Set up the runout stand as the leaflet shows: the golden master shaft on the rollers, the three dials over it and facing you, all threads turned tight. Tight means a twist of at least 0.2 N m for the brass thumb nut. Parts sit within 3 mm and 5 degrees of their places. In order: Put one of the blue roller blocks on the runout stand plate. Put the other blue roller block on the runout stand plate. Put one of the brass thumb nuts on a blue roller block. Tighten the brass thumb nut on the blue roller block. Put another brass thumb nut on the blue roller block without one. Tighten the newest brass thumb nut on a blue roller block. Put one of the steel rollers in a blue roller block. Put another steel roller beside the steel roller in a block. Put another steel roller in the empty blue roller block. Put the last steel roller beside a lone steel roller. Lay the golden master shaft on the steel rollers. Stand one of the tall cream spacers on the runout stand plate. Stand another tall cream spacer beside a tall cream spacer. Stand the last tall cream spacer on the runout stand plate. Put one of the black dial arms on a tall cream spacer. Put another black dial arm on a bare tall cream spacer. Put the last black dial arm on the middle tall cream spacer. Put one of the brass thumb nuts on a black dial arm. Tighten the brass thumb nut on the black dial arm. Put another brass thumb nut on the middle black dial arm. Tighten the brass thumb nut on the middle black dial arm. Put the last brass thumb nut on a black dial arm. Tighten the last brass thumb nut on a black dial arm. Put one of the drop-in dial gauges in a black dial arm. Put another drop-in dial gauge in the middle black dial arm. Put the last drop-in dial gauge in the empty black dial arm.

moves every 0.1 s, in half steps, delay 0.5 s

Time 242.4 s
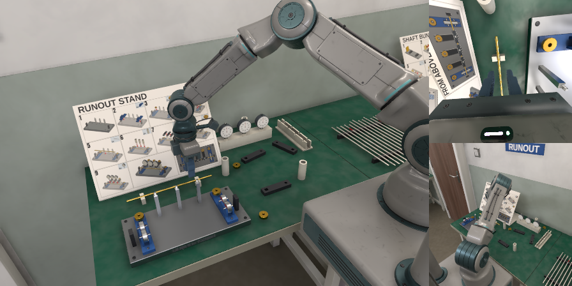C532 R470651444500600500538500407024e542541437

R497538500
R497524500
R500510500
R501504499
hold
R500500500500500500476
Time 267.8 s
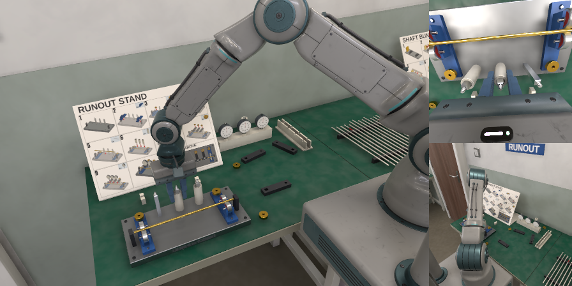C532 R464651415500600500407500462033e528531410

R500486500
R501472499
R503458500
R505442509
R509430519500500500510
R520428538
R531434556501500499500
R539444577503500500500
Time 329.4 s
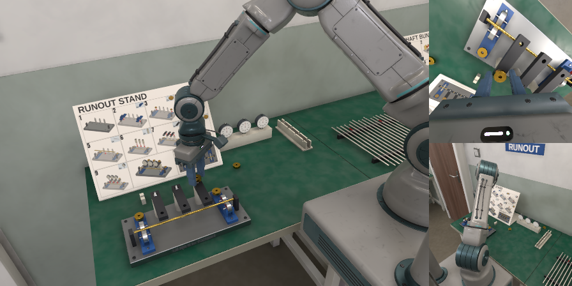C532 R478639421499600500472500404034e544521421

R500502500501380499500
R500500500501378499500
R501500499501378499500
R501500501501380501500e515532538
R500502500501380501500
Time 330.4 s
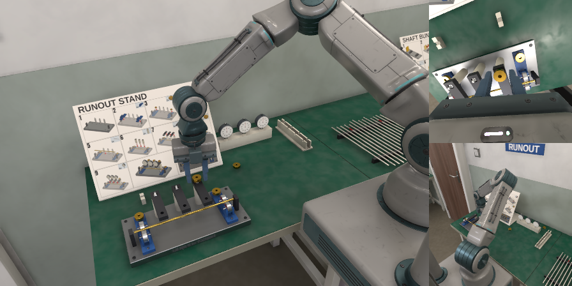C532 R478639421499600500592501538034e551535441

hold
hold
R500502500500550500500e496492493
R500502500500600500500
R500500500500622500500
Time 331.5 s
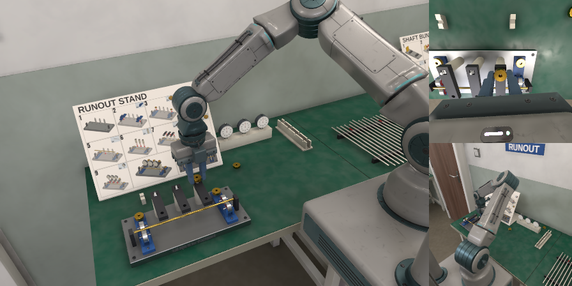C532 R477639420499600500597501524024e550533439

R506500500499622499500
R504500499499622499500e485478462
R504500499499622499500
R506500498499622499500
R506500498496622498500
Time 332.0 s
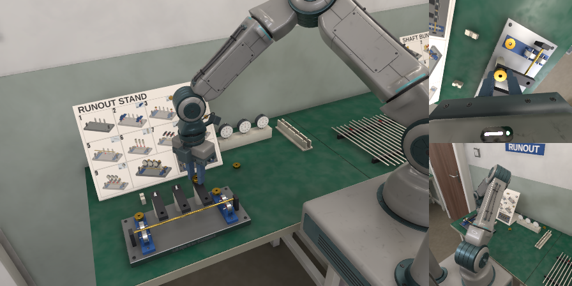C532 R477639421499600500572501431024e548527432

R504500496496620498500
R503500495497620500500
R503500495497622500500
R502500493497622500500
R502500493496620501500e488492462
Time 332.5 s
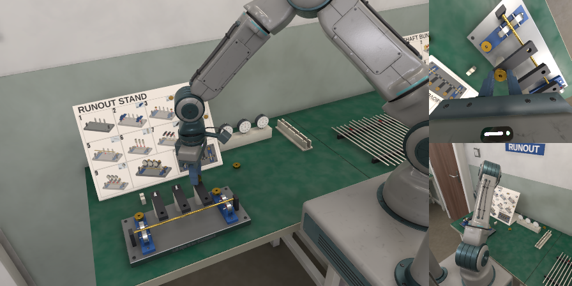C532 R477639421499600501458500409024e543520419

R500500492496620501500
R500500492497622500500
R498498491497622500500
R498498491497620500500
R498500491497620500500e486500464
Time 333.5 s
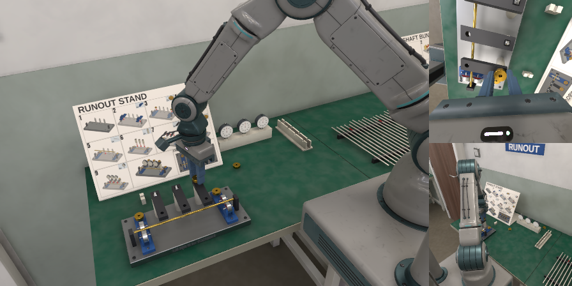C532 R478639421500600500456500590024e534517396

R501500501500492500500
R503500500500450500500
R500500500500404500500
R501500501503382500500
R501500501503380500500
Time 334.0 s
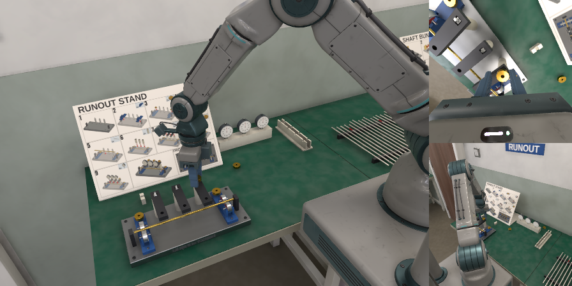C532 R477639420499600500520500598034e532517391

R501500499501380499500
R500500500500380500500
R500500500500380500500
R501500501503380500500
R501500501503378500500
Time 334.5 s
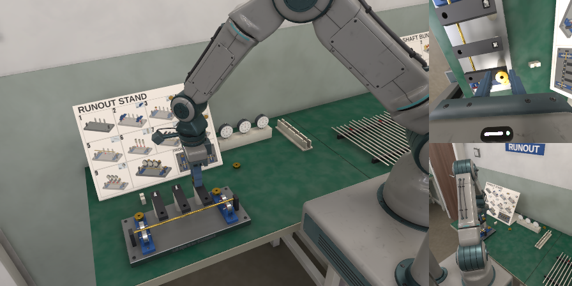C532 R478639421499600500452499588034e535516398

R500500500500378500500
R500500500500380500500
R501500501503380500500e517512546
R503500500503380500500
R501500501501380499500
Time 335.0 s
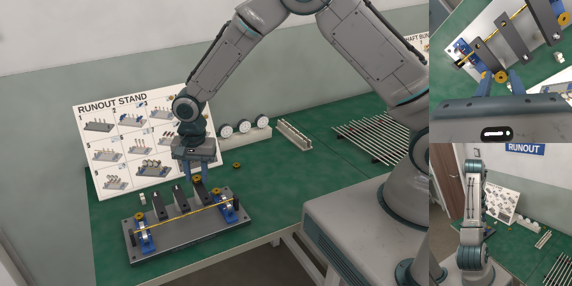C532 R478639421499600500400499495034e539517409

R500500500501380499500
R500500500500380500500
R501500501500380500500
R501500501503380500500
R500502500503378500500e515528541
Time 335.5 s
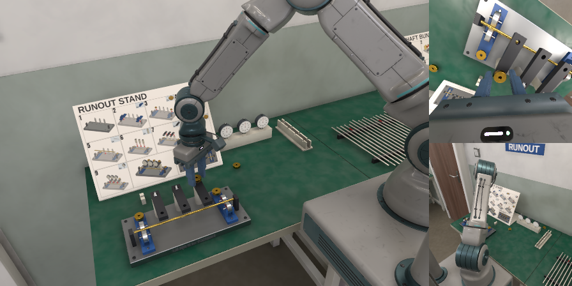C532 R478639421499600500461500408034e543521420

R501502499501378499500
R501500501500380500500
R500500500500380500500
R500500500501380499500
R500500500501380499500e512534535
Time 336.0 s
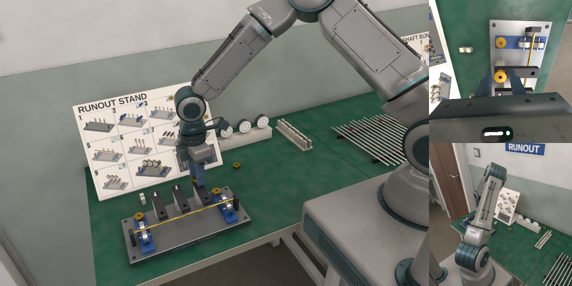C532 R478639421499600500557500418034e547525429

R501500499500378500500
R503502500500386500466
R500500500501430501500
R500500500501474501500
R500500500500496500500
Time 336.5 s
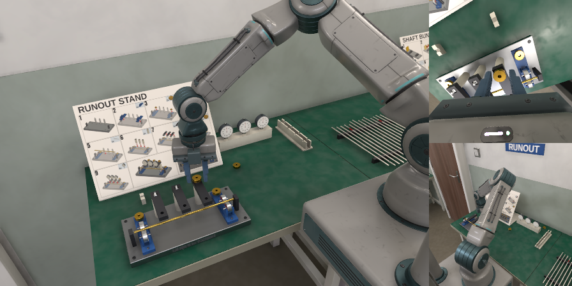C532 R477639421500600500596500527034e551535441

hold
hold
R500500500500550500500
R500500500499600501500e493476480
R500500500499620501500
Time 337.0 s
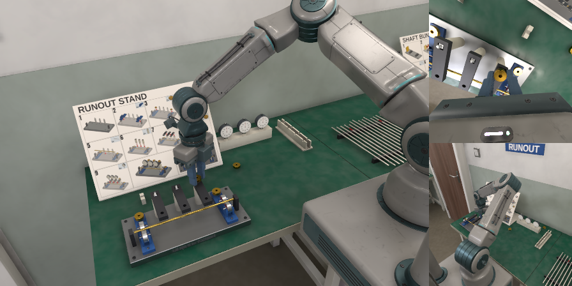C532 R478639420499600500559500581024e552539444

R501500501499622501500
R501500501500622500500
R501500501500622500500e489472467
R504500502499622499500
R504500502497622500500
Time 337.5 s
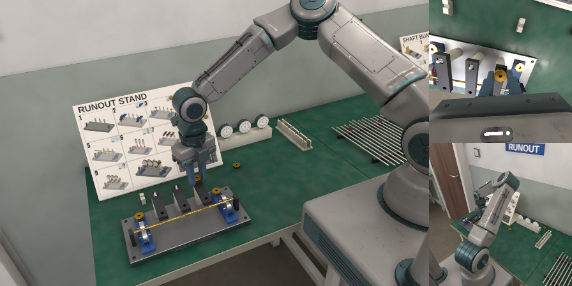C532 R477639420499600500584501555024e551536442

R504498502499620499500
R506498500499620499500
R504498499499622499500
R506498498499622499500
R506498498499622499500
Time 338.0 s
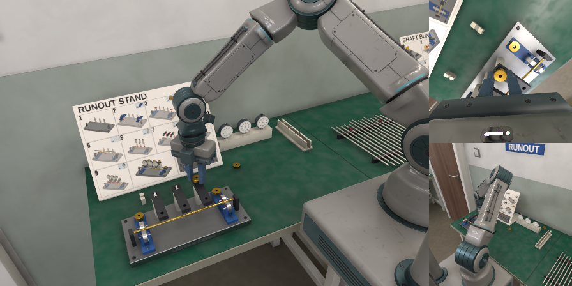C532 R477639420499600499579500439024e547527431

R506498498497622500500e487484464
R504498496497622500500
R503498495496620498500
R503498495496620498500
R502498493497620500500
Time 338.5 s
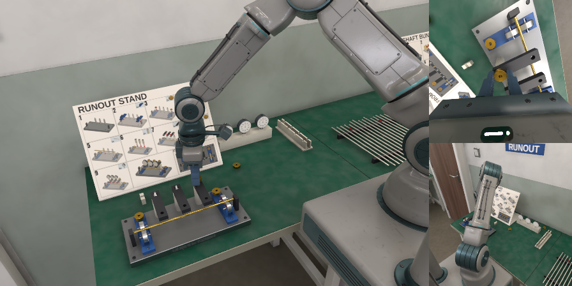C532 R477640421499600500490500400024e544522422

R502498493497620500500
R500498492497622500500
R500498492499622501500
R498498491499620501500e488496462
R498498491496620501500e488498465
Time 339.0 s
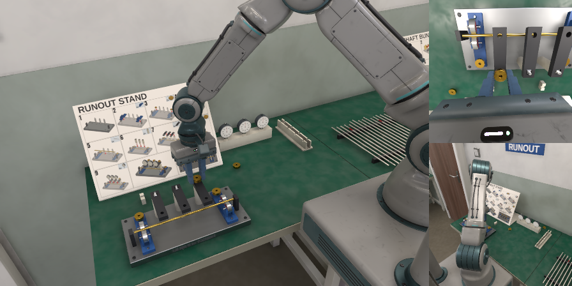C532 R477640421500600500406500466024e540518411

R498498491496620501500e485500460
R496498493497620500500e484502458
R496498493497614500510e484504455
R496498493499572501500e489504467
R496498496499526501500e495502486
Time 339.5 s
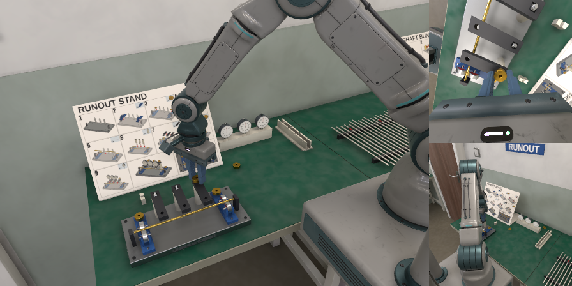C532 R478640421500600501429500570024e535517400

hold
R501500501500492500500
R501500499500450500500
R500500500503404500500
R501500501503382500500
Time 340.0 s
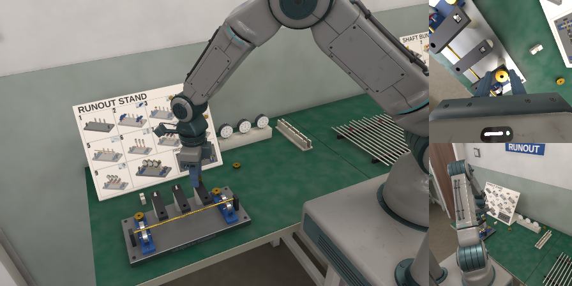C532 R477640420499600500520500598035e531517389

R503500500501380501500
R501500501500380500500
R501500501501378499500e517502546
R500500500503378500500
R500500500501380501500
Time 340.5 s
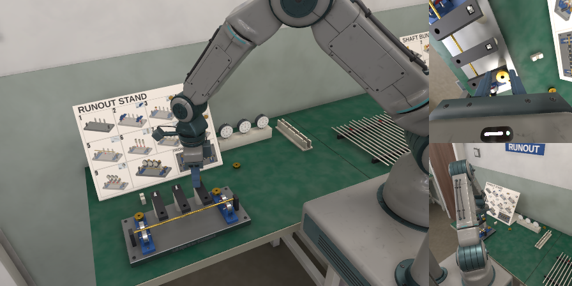C532 R477640420499600500484500599034e532517392

R500500500500380500500
R501500501501380499500
R501500501503380500500
R501500499503380500500
R500500500501380499500e517514549
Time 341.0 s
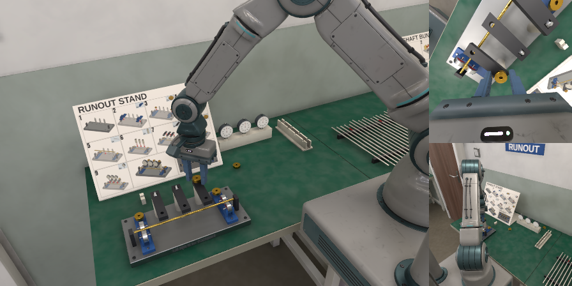C532 R478640421499600500401499517034e538517406

R501500501501380499500
R500500503500380500500
R501502499500380500500
R500500500501380499500
R503500500503378500500
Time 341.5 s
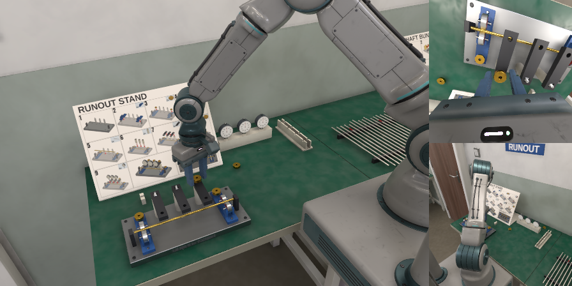C532 R478640421499600500433499426034e541519414

R500500500501378501500
R500500500500380500500
R501500501501380499500e516532542
R501500499501380499500
R501502499501380499500
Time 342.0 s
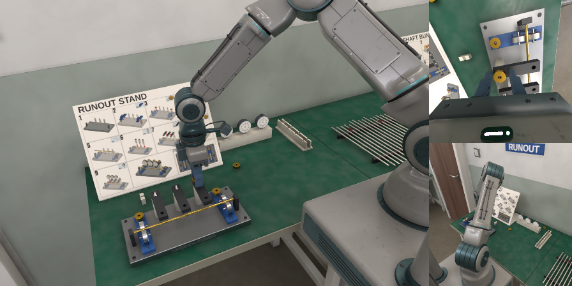C532 R477639421500600500548500412034e546525428

R500502500500378500500
R501500501500378500500
R501500501501388501466e514532531
R500500500501430501500
R500500500500474500500
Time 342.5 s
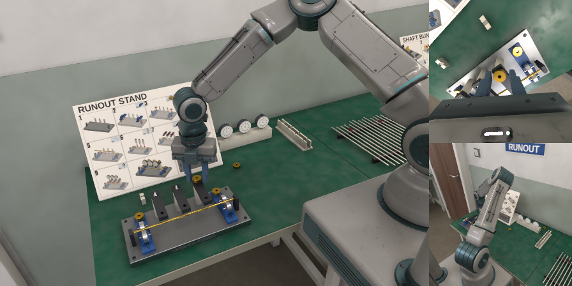C532 R478639420500600500600500505034e550533438

hold
hold
hold
R500500500500550500500
R500500500500600500500
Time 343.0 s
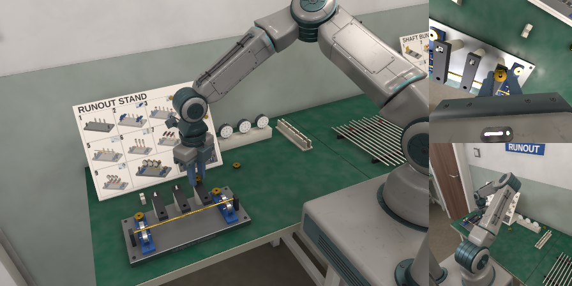C532 R477639421499600500560501580025e552539444

R500500500500620500500
R501500501499622501500
R501500501499622501500e490472471
R503500500497622500500
R503500500497620500500
R503500500499620499500
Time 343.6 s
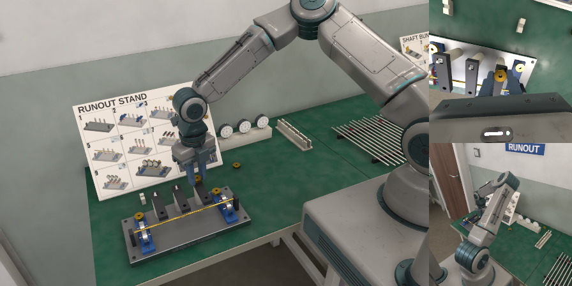C532 R477640420499600500589501545025e550534440

R503500500499622499500
R504500499499622499500
R504500499499620499500
R504500499499620499500e487482464
R506500498497622500500
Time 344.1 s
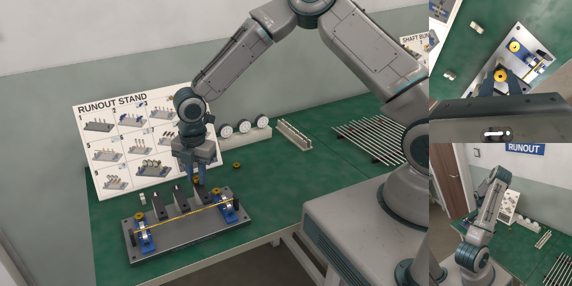C532 R477640420499600499586501448025e548528433

R504500496497622500500
R504498496496620498500
R503498495496620498500
R502498493497622500500
R502498493497622500500
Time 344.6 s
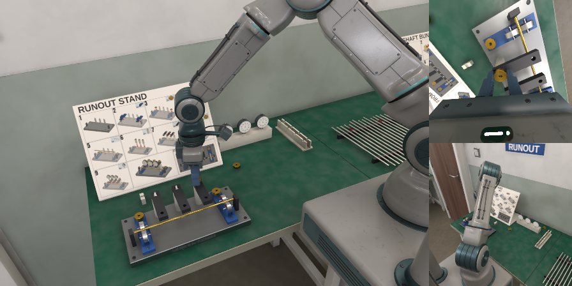C532 R477640421499600500491500400025e544521422

R499498496496622501500
R500498497499616501500
R501500501501470499500
R501500501501422499500
hold
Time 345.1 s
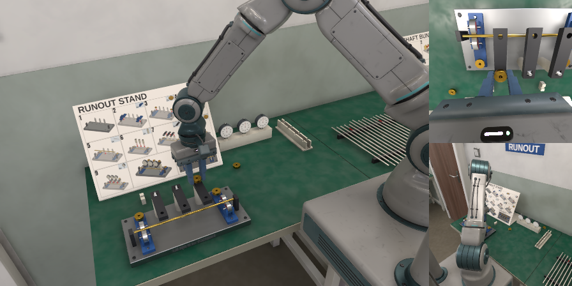C532 R478640421500600500403500476025e538518408

R500500503
R501500504
R501500504501512501500
R501500504500556500500
R500500503500598500500
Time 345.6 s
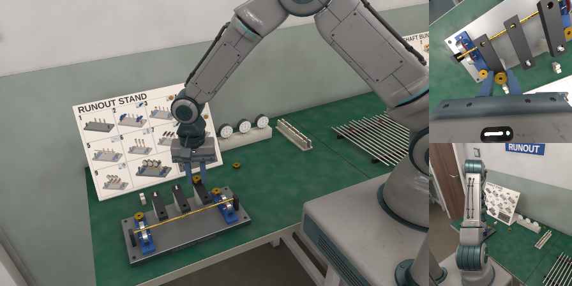C532 R478640420500600499400500497024e537517407

R503500500500618500500
R501500499500610500500
R500500497500578500500
R501500499500548500510
R501500499500522500509
